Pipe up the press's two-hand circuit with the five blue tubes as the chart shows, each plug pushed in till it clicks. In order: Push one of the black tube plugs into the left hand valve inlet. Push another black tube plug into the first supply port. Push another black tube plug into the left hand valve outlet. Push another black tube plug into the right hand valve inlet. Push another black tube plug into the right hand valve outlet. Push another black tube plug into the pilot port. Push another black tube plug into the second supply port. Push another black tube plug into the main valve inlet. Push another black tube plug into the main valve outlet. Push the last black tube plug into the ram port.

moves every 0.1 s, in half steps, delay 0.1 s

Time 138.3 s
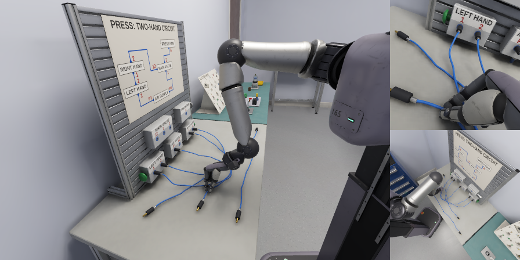C526 R501618365471587461420500560000t512533606i514545606m506538553r492536547e526512394

hold
R502498499
R502494499t501510496i502490496m500499502r500499502
R498480494498494501500t500498499i500502499m500500505r500499504
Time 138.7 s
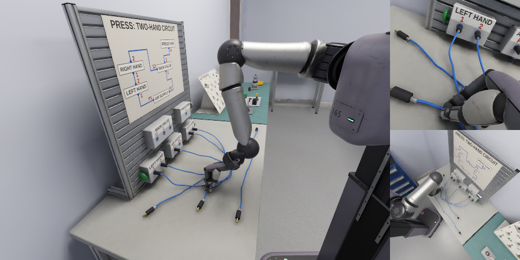C526 R501618365471587461420500561000t513533606i514545606m506538553r492536547e526512394

R494464485495486504500t500489499i499511499m500499509r500498507
R487454472492480506500t500488499i499512499r500498507
R483454463489476508500t500488499i499511499m500499503r500499505
R483470463490478507500t500495499i499505500m500500502
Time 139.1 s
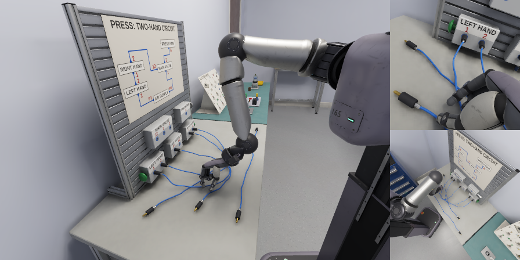C526 R500612362472585456416500554009t513524605i513555605m506537561r492534554e527508396

R489488471492484503500i500501500
R494498482
R498500491
R499498496
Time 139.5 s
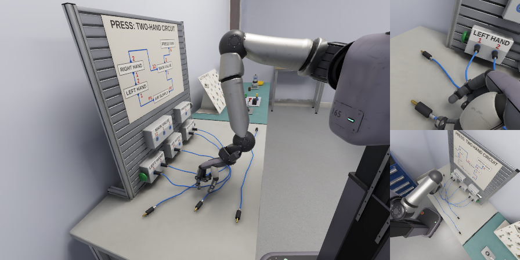C526 R498610358474583451412500547013t513521604i513558605m506536563r492534555e528506397

hold
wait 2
R492516483498510501500
R485532469498520501500
R481544462498522501500
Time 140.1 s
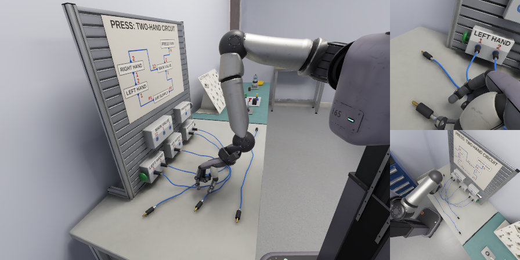C526 R497610357473583451412500548013t513521604i513558605m506537563r492534555e528507396

R481542462501518502500
R486534471501512502500
R490524480
R496512491500502500500
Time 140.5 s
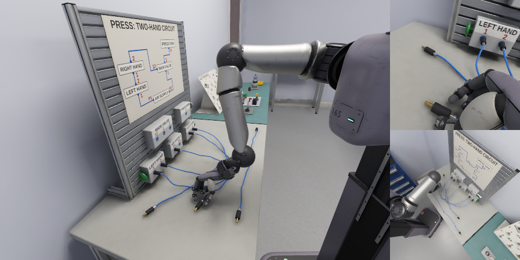C526 R493617351468582454418500557013t513521604i513558605m506537563r492534555e525515389

hold
Rt500500501
Rt500501500i500499500
Rt500511498i501489498m500500498r500500498
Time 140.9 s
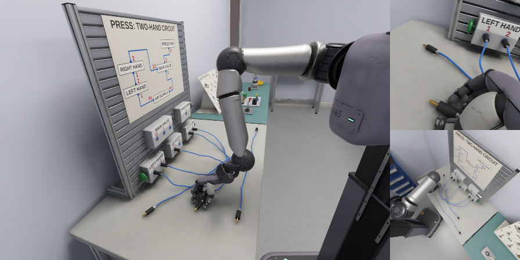C526 R493619351467582454418500558013t513522604i513558605m506537563r492534555e525517388

Rt501520494i502480494m500500497
Ri502482494r500500497
Rt501516494i502485494m500500497
Rt500508498i501493498m500500497r500500498
R499500498t500505499i501495499r500500498
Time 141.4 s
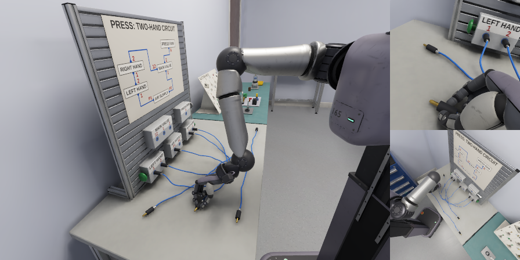C526 R493619350467582454418500558002t513529603i513550604m506537559r492534553e525517388

Rm500500497r500500498
R499502498t500507498i501493498r500500498
Rt501510497i502491497m500500497r500500498
R500502497t501513495i502489495r500500498
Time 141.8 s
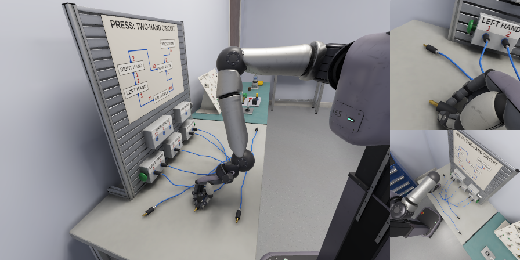C526 R493619351467582454418500558003t513528603i513550604m506537556r492534550e525517388

R499494498500502500500t501515494i502487494m500500498r500501498
R497480500500504500500t501517493i502485493m500501498
R492460506500514500500t501514495i502487495r500501499
R484442515500526500500t500506498i501494498r500501499
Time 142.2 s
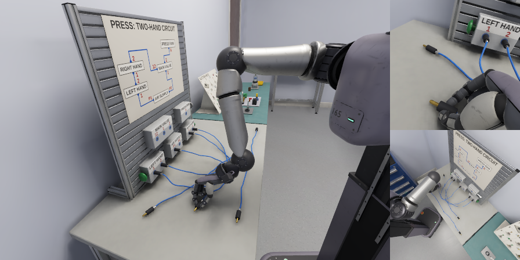C526 R492618350467582454419500558002t513529603i513550604m506537553r492535548e525516388

R473432527502542499500t501505499i501495499
R461426539502556499500r500501499
R454426549503564498500t501508498i501492498
R451428554503568498500t501511497i501489497
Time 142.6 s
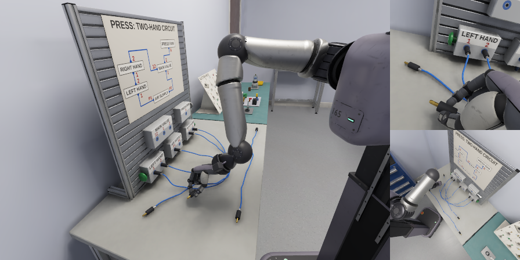C526 R488607355458583462433500574003t513529603i514551604m506538553r492536547e526508389

R453432557502570496500t501513495i502487495
R456436558500572497500t502515494i503485494
R459438558500572497500t501513495i502487495
R461438561500570497500t501511496i501490496
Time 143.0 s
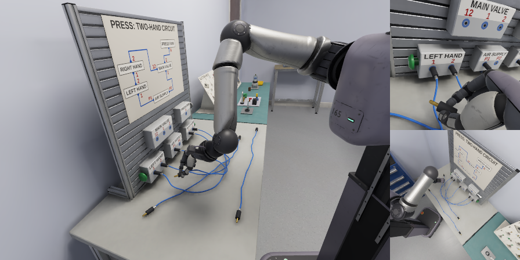C526 R479596366448584482468500595002t513529603i514550604m506538552r492536547e528500390

R463434565500570497500t501508497i501492497
R467430569500570497500t501508498
R470434567500564497500
R472444563499556498500
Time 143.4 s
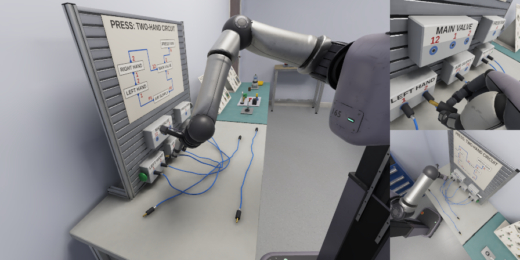C526 R473585378447585505509500600002t513529603i513550604m506538552r492536547e529498391

R473460550499542498500
R472478536499528498500t501510497
R477490522500516500500
hold
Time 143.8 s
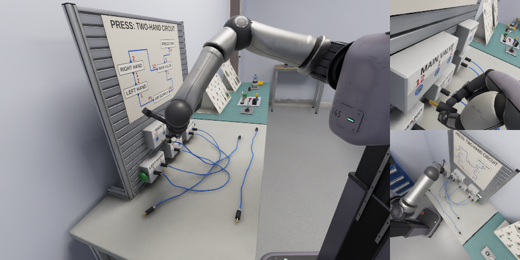C526 R468578388451585518536501593003t513529604i514550604m506538552r492536547e530498393

hold
hold
hold
R497500500499504496500
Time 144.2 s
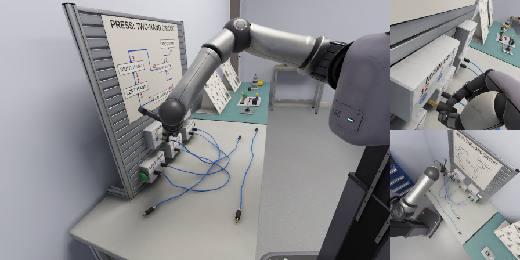C526 R466577389452585520539501592002t513529604i514550604m506538552r492536547e529499393

R493502500498508491500
R490502500498508491500
R493500500
R493498500
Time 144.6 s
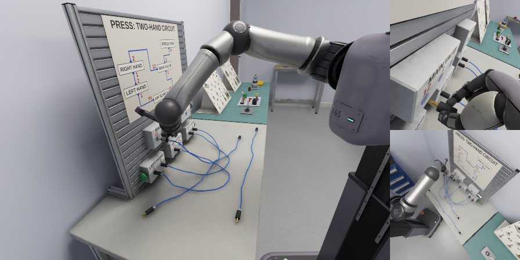C526 R465578390455587521542500591002t513529604i514550604m506538552r492536547e528501392

R494498502
R494498502
R494498502
R496498501t502510497
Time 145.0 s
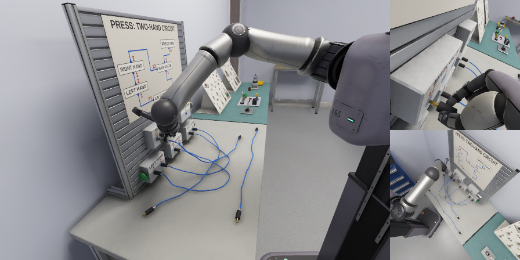C526 R463578390456587521543500591002t513529604i514550604m506538552r492536547e528502391

hold
hold
hold
hold
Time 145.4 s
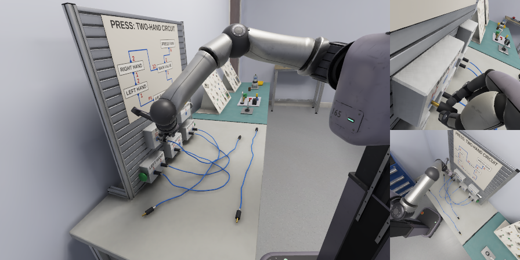C526 R463578390456587521542500591002t513529604i514550604m506538552r492536547e528503391

R497498500t503508497i501493498
R494498502t503507498
R491498502
R491500502t503509497i501491497
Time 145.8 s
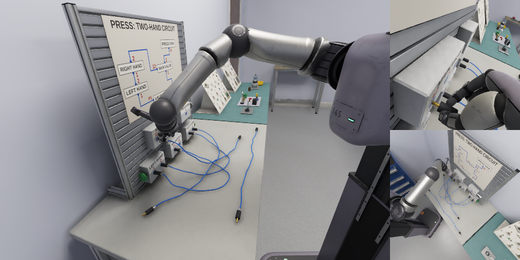C526 R462578391456588521542500591002t513529604i513551605m506538552r492536547e528503391

R491500502t503510497i501490497
Rt504511496i502489496
Rt504512496i502488496
Rt501502499i500498499m500500501r500500501
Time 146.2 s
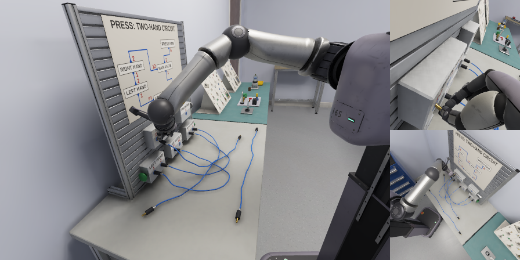C526 R461578391456587521542500591000t515535602i514545603m506538552r492536547e527504391

Rt498499501i500500501m500500502r500499502
Rt498500500i500499500m500499503
Rt498498502i500502502m499499509r500498508
Ri500501502
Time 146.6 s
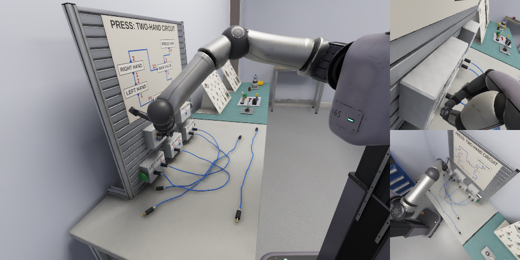C526 R461578391456587521542500591000t514535602i514545604m506537555r492535549e527504391

Rt499500502i500500502
Rt499502501i500496500
Rt499503500i500495499
Rt500504498i501494498
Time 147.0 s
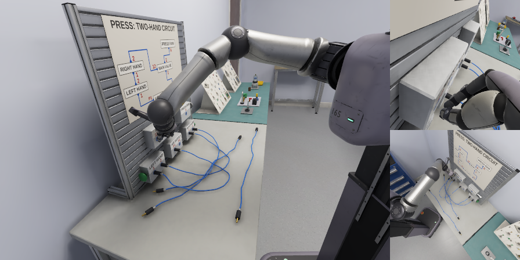C526 R461578391456587521542500591000t513534605i514545606m505537562r492534555e527504391

Rt501510496i502489496m500500498r500500498
R506500491500498500500
R515504474501494502500t500502499i500498499m500500499r500500499
R519516451501486502500t501491500i499509500m500500501r500500501
R509538428501474504500t500487500i498514500m500500502r500500502
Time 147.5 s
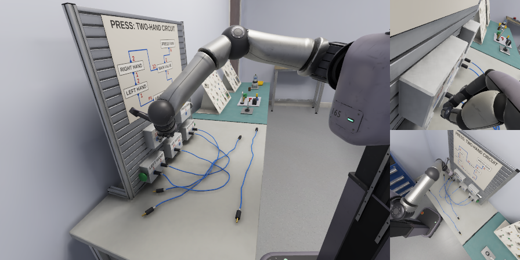C526 R462578390456587520541500591000t512535604i514543605m505537560r492534554e527504390

R496562414502462506500
R491580407502454509500
R498586410502450509500
R512590412499448508500i500501500
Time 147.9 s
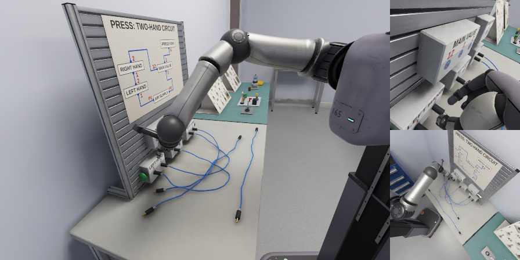C526 R461587377450586513523499597011t512523604i513556605m505537562r492534556e526507384

R524588422500450507500
R532582439499458506500
R532570459499468506500
R523556481498480504500
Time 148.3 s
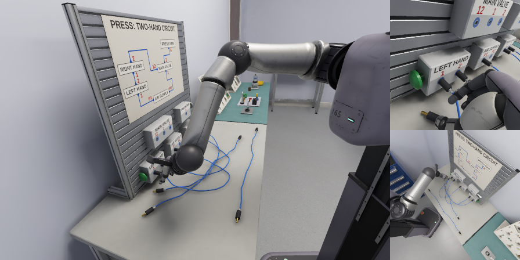C526 R463602363445583498495499600012t512522604i513557605m505537562r492534556e525514378

R514540495498488501500
hold
hold
hold
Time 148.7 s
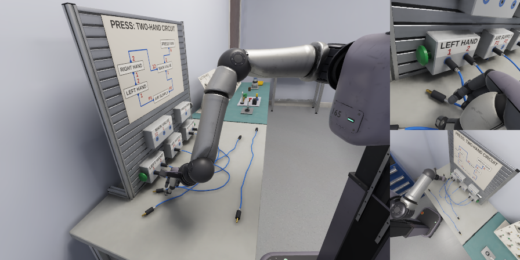C526 R466610360444583492486500599012t512522604i513557605m505537562r492534556e524518376

hold
R486508505501500502500
R474516512
R469520518
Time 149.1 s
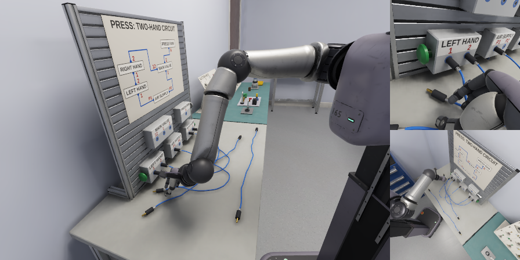C526 R465611361444583492485500599012t512522604i513557605m505537562r492534556e524519376

R472516523
R479510526
R487506527
R492502526
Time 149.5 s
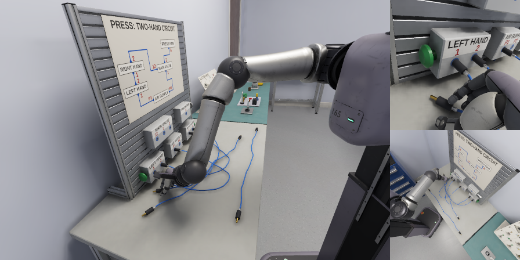C526 R460614365444582492485500599012t512522604i513557605m505537562r492534556e524523377

R495504524
R496508518
R498516514
R497518510
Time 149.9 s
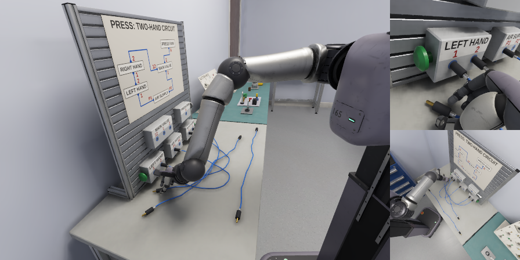C526 R460615368444582492486499599011t512522604i513555605m505537562r492534556e524523379

R498520507i500503501
R498518504
R498514504
R500510503i499502500m501500500
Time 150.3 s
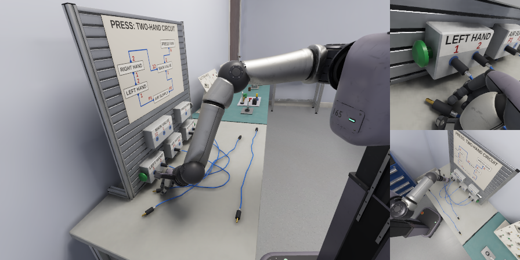C526 R459618369444582493486499599012t512522604i513557606m505537562r492534556e524526379

hold
hold
hold
Ri499502499
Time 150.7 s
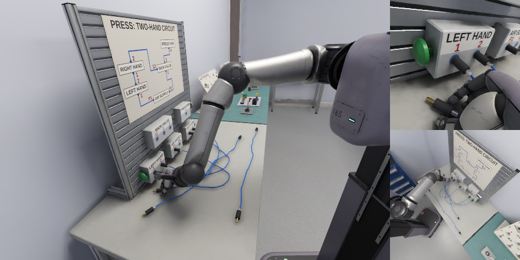C526 R459618369444582493486499599012t512522604i513557606m506537562r492534556e524527378

hold
R503502500
R503502498
R502500493
R503502490
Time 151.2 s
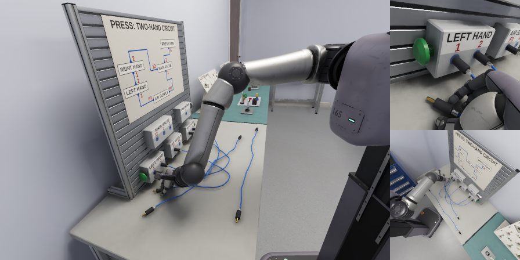C526 R459618368444582493485499599012t512522604i512557605m506537562r492534556e524526378

Ri500502501
R504504495i500501501
hold
Rt500499501m499500500
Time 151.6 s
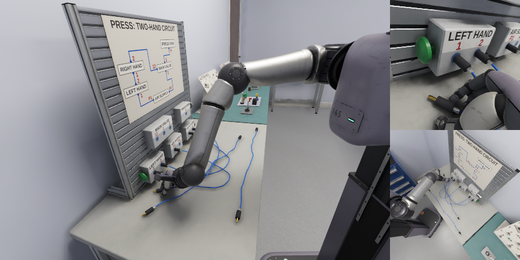C526 R459618367444582493486499599013t513522604i512559606m506537562r492534556e524527378

Rt501506499i501492498m499500499r500500499
Rt501512497i502485496m500500497r500500497
Ri502487496
Rt499494501i499505501m500500501r500500501
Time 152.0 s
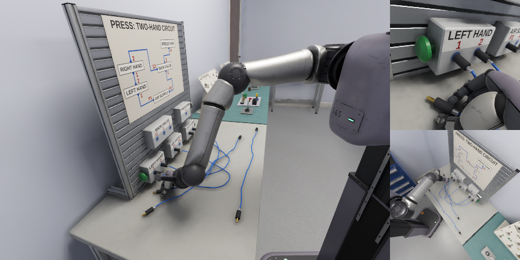C526 R460619367444582492485499599005t514527603i513552604m505536561r492534555e524527378

Rt499496501i499504501
R499500498t500506499i501494499m500500501r500500501
R499502498t501516495i503483494m500500497r500500497
Rt502522492i504479491m500500497r500500497
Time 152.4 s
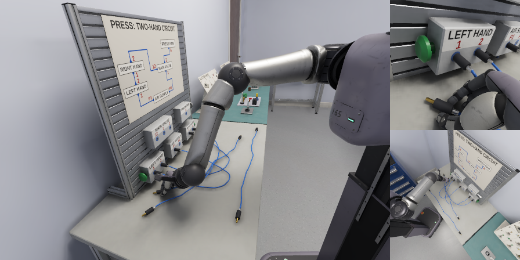C526 R460619367444582492485500599006t514526603i513553604m505536562r492534555e524527378

Ri503480491m500500497
Rt501520492m500500497r500500498
Rt501521491r500500498
Ri504480491m500500497r500500498
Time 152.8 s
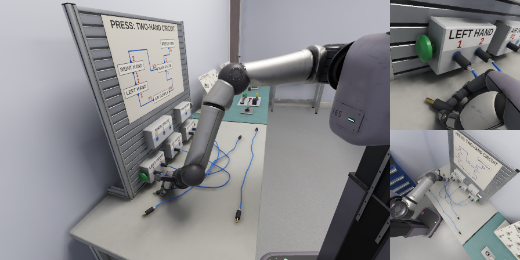C526 R459619367444582492485500599001t514529603i513549604m506537557r492534551e524527378

Rr500500498
hold
Rt501522491i504479491m500501498r500501498
R500498497
R504492492
R511480484
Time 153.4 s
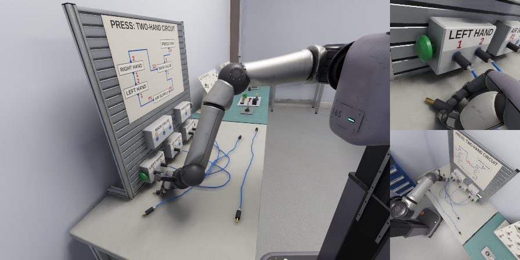C526 R459619367444582492485500599002t514529603i513549604m506537554r492535548e524527378

R518460477500502500500t501517494i503483493m500500499r500501499
R526438478500508500500t501509498i502490497
R532414489500518500500
R535400507500528497500t501511496i502489496
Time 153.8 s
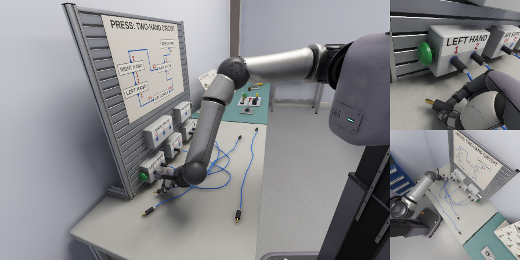C526 R462614364444582493487500599002t513529604i513550605m506538553r492536547e524522377

R535396527499534496500t501514495i502486495
R534400542499538496500t501517494i502484494
R532404556499542496500t502519493i503481492
R528410569501542494500t502521491i504479490
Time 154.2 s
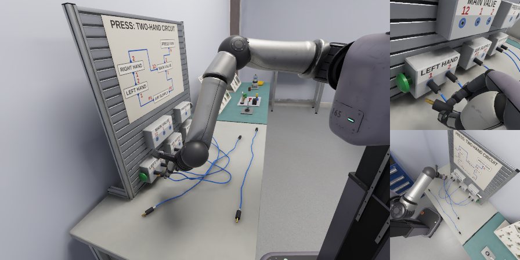C526 R467597367445583502504500600002t513529604i513550605m506537552r492536547e525509381

R522414576501542494500t503523490i504477489
R511426579499538496500
R495442571499532496500
R483462558500524497500t503520491i503480490
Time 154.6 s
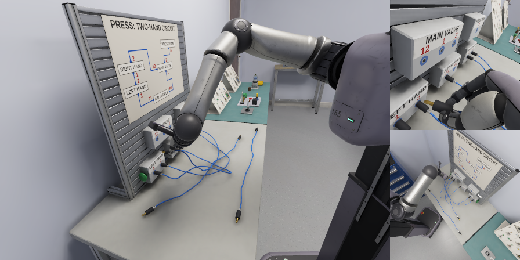C526 R471583380449585515528500596001t512529604i514550605m506537552r492536547e529499389

R476480538t503513495i502487495r500501499
R478492521502508499500t503509497i501490497
hold
Rt502510497
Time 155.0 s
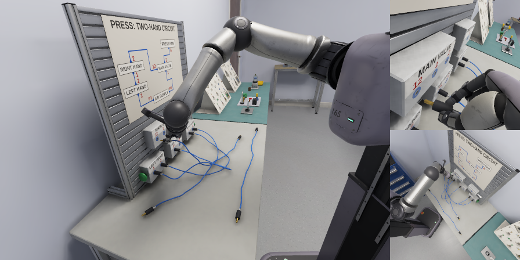C526 R468578388452585520538500592002t513529604i514550605m506537552r492537546e529499392

R500498500i501489496
hold
hold
hold
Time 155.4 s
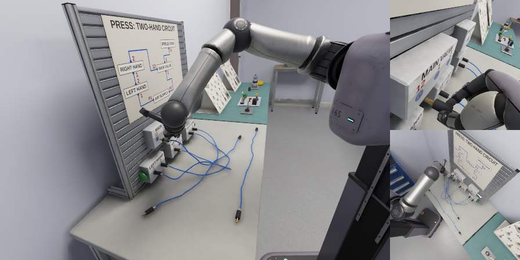C526 R467578389452585520539500592003t514528604i513550605m506537552r492537546e529499392

hold
R497498500500502503500
R493498500501504504500
R490498500
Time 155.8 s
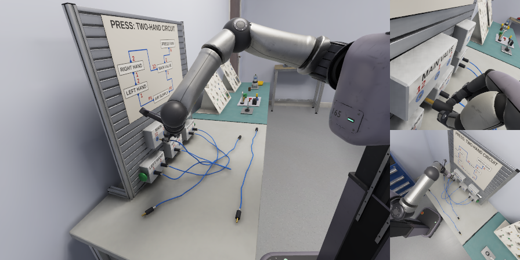C526 R467578389452585521539500592003t514528604i513550605m506537552r492537546e529499392

R488498501
R491498502
R492498503
hold
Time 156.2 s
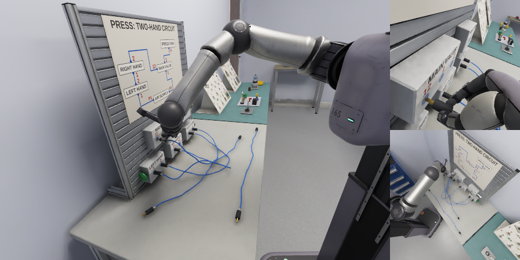C526 R465578390451585522540500592003t514528604i513550605m506537552r492537546e528500391

hold
hold
R497498500
R496498501
R496500501
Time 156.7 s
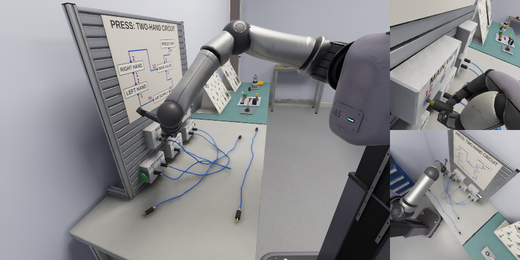C526 R464578390451584521540500592003t513528604i513550605m506537552r492537546e528501391

Rt501513495i502488495
Rt502516494i503485494
R497498500t503518494i503483493
Rt504519492i504480491
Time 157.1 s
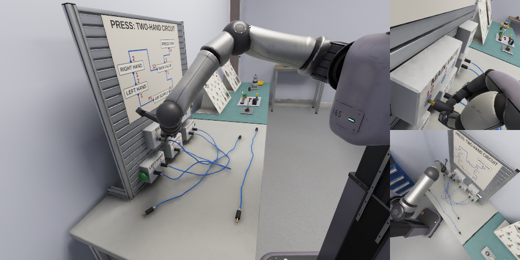C526 R464578390451585521540500592002t512529604i513550605m506537552r492537546e528501391

Rt504521491i504478490
Rt504520492i504479491
R494500499t504518493i504481492
R492500499t503516494i503482493
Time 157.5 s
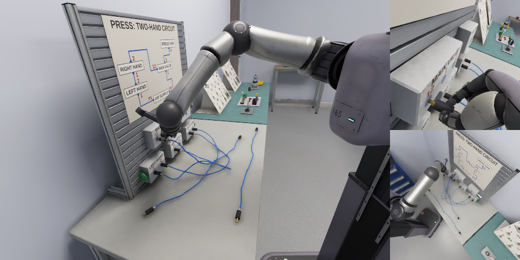C526 R464578390451585522540500592001t512530604i513550605m506537552r492537546e528501391

Ri503483493
Rt504515495i503484494
Rt504514495
Ri503484494
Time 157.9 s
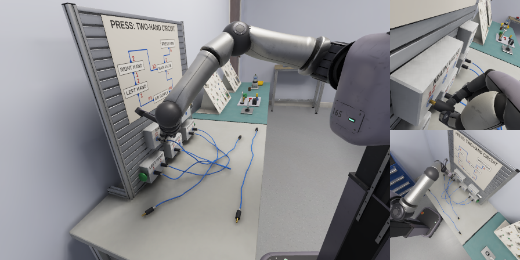C526 R463578390451585522540500591002t512530604i513550605m506537552r492537546e528502391

hold
R499498498i503485494
hold
Rt502509497i501490496
